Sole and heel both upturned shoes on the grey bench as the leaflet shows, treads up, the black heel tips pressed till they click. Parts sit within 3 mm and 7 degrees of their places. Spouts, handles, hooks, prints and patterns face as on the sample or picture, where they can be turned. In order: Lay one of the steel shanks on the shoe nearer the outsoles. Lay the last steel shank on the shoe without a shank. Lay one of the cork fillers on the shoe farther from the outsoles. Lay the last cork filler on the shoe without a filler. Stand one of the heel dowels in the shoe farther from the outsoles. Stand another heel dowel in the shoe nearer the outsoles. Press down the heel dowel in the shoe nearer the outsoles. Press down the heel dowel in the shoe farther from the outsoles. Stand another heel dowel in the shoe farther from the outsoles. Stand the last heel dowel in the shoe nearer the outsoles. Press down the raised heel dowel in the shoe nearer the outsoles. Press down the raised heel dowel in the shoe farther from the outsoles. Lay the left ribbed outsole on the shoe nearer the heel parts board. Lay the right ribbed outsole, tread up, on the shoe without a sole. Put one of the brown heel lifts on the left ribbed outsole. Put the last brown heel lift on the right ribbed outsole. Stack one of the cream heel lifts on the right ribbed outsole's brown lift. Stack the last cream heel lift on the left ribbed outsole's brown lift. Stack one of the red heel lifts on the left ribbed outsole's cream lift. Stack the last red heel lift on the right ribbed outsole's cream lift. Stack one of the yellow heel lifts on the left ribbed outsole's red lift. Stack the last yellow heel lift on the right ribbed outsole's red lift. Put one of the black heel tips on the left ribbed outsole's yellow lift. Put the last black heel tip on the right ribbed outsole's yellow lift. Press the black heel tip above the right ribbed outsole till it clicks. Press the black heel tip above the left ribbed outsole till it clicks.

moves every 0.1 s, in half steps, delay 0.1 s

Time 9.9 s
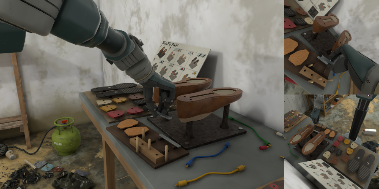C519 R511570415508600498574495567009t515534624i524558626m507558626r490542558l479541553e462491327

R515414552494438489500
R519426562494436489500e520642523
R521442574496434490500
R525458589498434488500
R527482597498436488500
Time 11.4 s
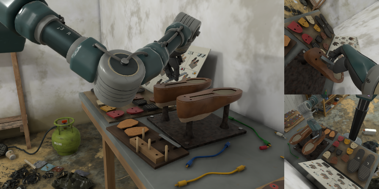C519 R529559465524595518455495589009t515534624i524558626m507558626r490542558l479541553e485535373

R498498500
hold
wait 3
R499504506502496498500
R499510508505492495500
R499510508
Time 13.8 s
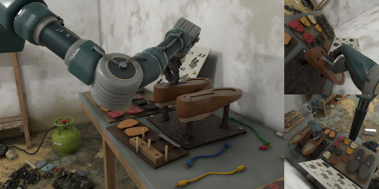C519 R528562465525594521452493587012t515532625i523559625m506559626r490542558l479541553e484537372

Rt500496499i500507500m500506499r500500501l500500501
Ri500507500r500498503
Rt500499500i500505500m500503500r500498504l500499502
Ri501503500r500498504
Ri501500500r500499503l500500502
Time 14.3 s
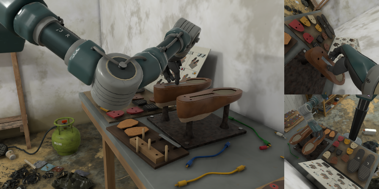C519 R528562465525594521452493587022t515529624i524567625m506565625r491540563l478540555e484537372

Ri500498500l500500502
Rr500500502
Rl500500502
R498496500
Rr500501501l501499502
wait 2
R494488499t500496500i500503500m500503500
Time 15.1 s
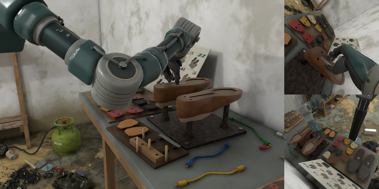C519 R528562465525594521452493587021t515529625i523565625m506565625r491540566l479539559e484536373

R489478496
R481462485500506500500
R469454473498512502500
R451468450499528506500
R433494430500542512500
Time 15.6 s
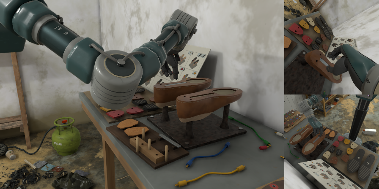C519 R525555462526595520456493589027t514525625i523568625m506568626r491540566l479539559e484534368

R427514419500554514500
R433526420503560516500
R444534424505562515500
R456540431505562515500
R469542438504556513500e451418427
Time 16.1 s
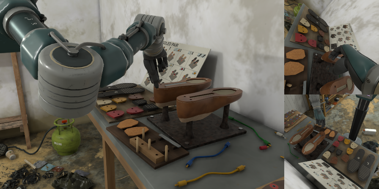C519 R508560439521597509509489599028t514525625i523568625m506568626r491540566l479539559e464522335

R480540445506548511500
R489542449508546509500
R499548449508546509500
R509556448508548509500
R525564445510552508500
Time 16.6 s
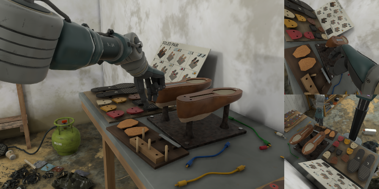C519 R505570426516598508548486586028t514525625i523568625m506568626r491540566l479539559e457508326

R541574442512556508500
R543574454509548505500
R537566469507534503500
R526550487502518502500
R514534498500508500500
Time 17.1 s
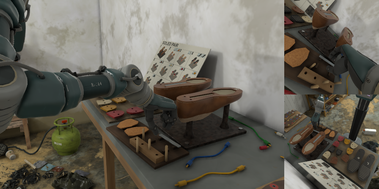C519 R514588413513599510580483558028t514525625i523568625m506568626r491540566l479539559e442529327

R502518502
hold
R496500503
hold
hold
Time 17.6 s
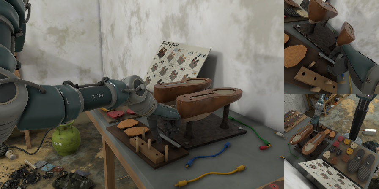C519 R516593413514599509582483555028t514525625i523568625m506568626r491540566l479539559e441534330

R505502505
R512506508
R514512512
R514516510
R510518508
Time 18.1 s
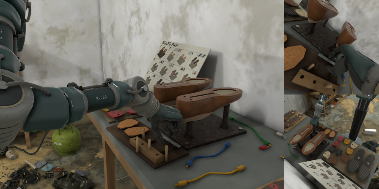C519 R518594414514599509582483555028t514525625i523568625m506568626r491540566l479539559e443536331

R505518505
hold
R498504500
hold
Rt501500500
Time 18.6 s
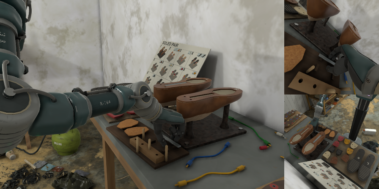C519 R520597415514599510582483555027t515525624i523568625m506568626r491540566l479539559e443538333

Rt501504500i500498500m500497500
R498502500498500502500t500506500i500496500m500495500
R498502500497500505500i500496500m500494500
R500500502497500505500t500505500i500496500m500494500
Rt500504500i500496500m500494500
R498500502498500502500t500504500i500496500m500494500
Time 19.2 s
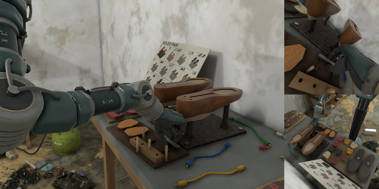C519 R520597415511599508582487555016t515531624i523563625m506562626r491540566l479539559e445538333

Rt500504500i500495500m500494500
Rt500499500i500495500m500499499
Rt500502500i500499500m500498499
Rt501507498i500499499m500496498r499500499
Rt501509498r499500497l500500498
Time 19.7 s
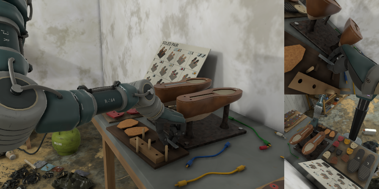C519 R520597415510599507582488555011t515532625i524558626m507557626r491540566l479539559e446537334

Rt501509497i499497499m499495498
Rr500500497l501500497e485518507
Rr500500497e471540517
Rt500507498l501501498e464550525
R498498500r500501497l500501498e462550529
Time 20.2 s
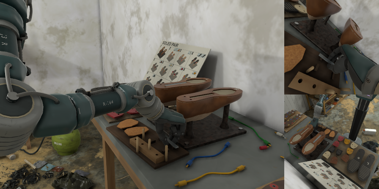C519 R520598415510599507582488555009t515534624i523559625m506557626r490540562l479539556e443542335

Re461550535
Re464548537
R496492501r500501499l500501499e477530522
R496480499e492506503
R491462495
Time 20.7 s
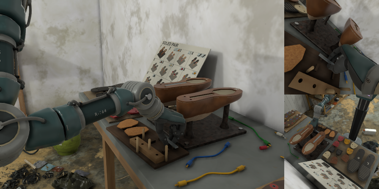C519 R520597415510599507582488555009t515534624i523559625m506557626r490541559l479541554e434554343

R484444491
R478422490
R478404490
R485394493498494500500
R491390497498486498500
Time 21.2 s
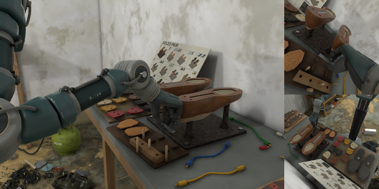C519 R516581413510599507583488555009t515534624i523559625m506557626r490541559l478541553e434548338

R501396504495468497500
R506410509493450495500
R519430515495440495500e561428479
R532450523497438492500e566436495
R541470527497438492500e570446508
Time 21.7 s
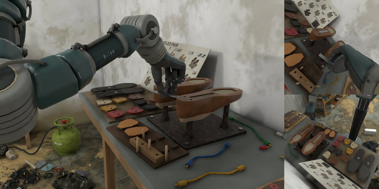C519 R518556414511599507560488579009t515534624i523559625m506557626r490541559l478541553e448530330

R546482529497438492500e569468525
R550494530499440492500e567506545
R550498532500440490500e566532566
R548500532502438489500t499507498r500501499
R550498532502438489500
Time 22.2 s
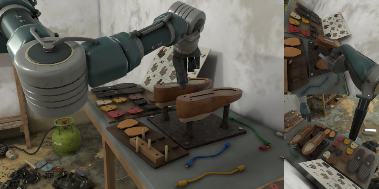C519 R530552421513599511508488599009t515534624i523559625m506557626r490541559l478541553e467526339

R554502533502440489500
R555506537502442489500
R549518534503450491500e562492589
R539528526503462493500e547488571
R523528514501478496500
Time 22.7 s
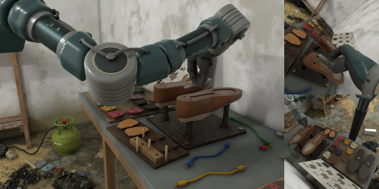C519 R545555431512597521456486589009t514534624i523559625m506557626r490542558l478541553e484529363

R507522507
R500512500
hold
R496500501
hold
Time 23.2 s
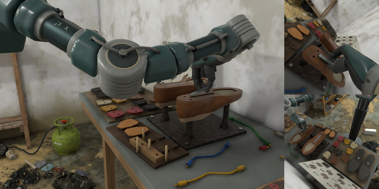C519 R548560432511597523447487584009t514534624i523559625m506557626r490542558l478541553e487529369

hold
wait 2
R499504504496500499500
R499508508492500501500
R499508508492500501500
R499506504
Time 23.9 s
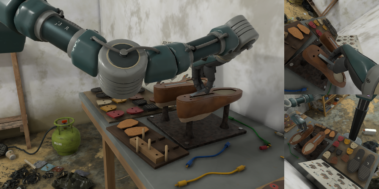C519 R548561433511597520447489584009t514534624i523559625m506557626r490542558l478541553e488529370

R498506500
R496506499
R496502499
R495500497
R493500497
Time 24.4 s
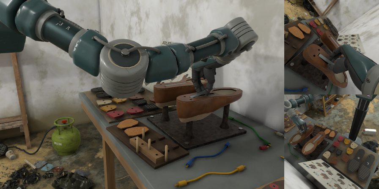C519 R548563433511598518447490584009t514534624i523559625m506557626r490542558l478541553e488529371

R491500497
hold
hold
hold
Rt501504499i500498499m500498499
Rt499500500i500499500m500499500
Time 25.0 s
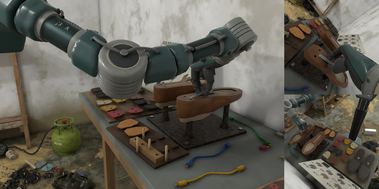C519 R548563433511598518447490584009t513534624i523559625m506557626r490542558l478541553e487529370

Rt500499500i500501500m500501500
Rt500498500i500502500m500502500
Rt500497500i500503500
Rt500496500i500503500m500502500
Rt501494500i500503500m500506499r500499502l500500502
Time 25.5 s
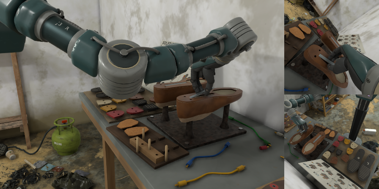C519 R548563433511598518447490584013t513533624i523562626m506560626r490542558l478541553e487529370

Rt502493501m500505499r500499505l500500503
Rt502494501r500500504
Rt502494501i500501500r500500503
Rt502495501r500500502l500500502
Rt503495501
Rr500500502
R496498501l500499501
